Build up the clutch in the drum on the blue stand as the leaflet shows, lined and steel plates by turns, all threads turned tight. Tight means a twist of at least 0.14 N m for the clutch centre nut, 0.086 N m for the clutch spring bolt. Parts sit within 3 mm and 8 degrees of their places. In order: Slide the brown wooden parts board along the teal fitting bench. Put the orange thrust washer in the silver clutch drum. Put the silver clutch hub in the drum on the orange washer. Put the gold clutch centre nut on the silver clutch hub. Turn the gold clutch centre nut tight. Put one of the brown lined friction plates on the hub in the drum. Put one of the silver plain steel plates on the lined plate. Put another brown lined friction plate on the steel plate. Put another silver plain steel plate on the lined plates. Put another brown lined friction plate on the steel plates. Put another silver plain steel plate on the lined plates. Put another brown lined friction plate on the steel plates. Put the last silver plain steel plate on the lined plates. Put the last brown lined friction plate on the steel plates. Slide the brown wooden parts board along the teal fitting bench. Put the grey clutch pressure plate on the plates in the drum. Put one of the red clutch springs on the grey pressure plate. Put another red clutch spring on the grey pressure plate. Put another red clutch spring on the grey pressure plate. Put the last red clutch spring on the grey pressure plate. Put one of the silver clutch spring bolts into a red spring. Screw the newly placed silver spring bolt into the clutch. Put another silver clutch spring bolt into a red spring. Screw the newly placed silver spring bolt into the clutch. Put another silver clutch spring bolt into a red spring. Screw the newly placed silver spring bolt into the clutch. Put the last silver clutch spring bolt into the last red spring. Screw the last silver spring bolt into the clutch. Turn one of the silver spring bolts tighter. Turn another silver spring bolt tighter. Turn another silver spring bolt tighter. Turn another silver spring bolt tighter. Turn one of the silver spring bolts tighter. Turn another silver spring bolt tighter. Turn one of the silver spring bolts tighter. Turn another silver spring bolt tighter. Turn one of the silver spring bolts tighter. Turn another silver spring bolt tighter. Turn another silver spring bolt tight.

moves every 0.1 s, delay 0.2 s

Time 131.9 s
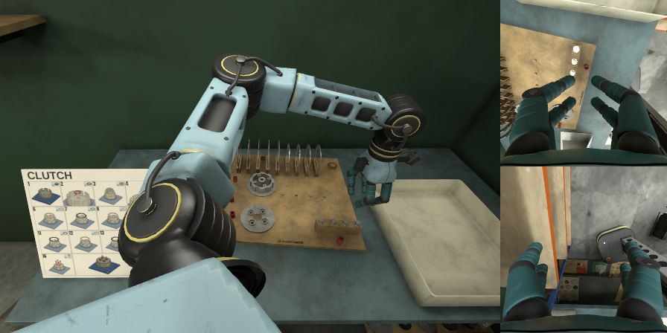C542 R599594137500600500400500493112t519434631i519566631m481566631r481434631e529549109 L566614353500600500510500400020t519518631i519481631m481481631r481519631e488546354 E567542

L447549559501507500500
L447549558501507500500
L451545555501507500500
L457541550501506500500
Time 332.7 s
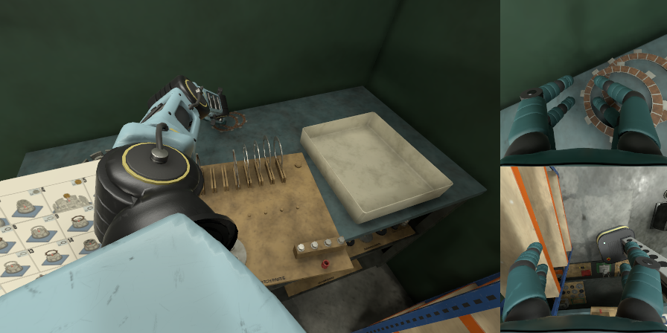C549 R612592154500600500402500479112t519434631i519566631m481566631r481434631e546547116 L461652450478569569595531499027t519522631i519478631m481479631r481523631e463568351 E559549

L486501483496500499500r500501500
L483502479495500499500
L481502476494500498500r500501501
L479502473493500498500r500501501
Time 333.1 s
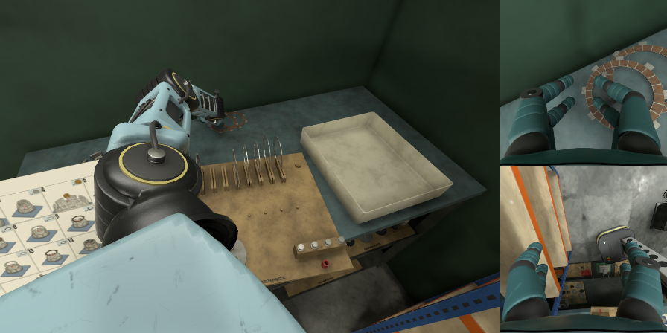C549 R612592154500600500402500479112t519434631i519566631m481566631r481434631e547547116 L457652446479571567595530498027t519522631i519478631m481479631r481522631e456564350 E559549

L478502472493500498500
L478503471492500498500
L478503472492500498500
L478502472492500498500
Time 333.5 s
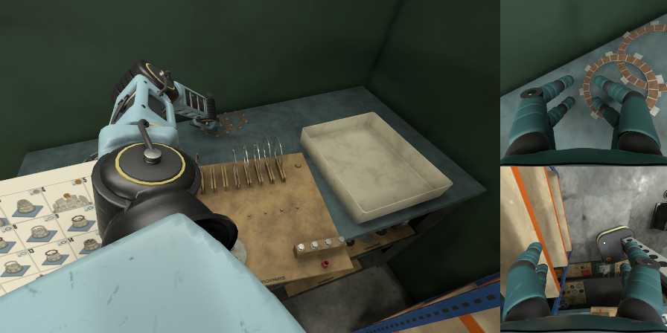C549 R612592154500600500402500479112t519434631i519566631m481566631r481434631e547547117 L451652437480576562596528496027t519522631i519478631m481479631r481520631e447560348 E559549

L477502471492500498500r500503501
L477502471492500498500
L477502471492500498500r500504501
L477501472492500498500
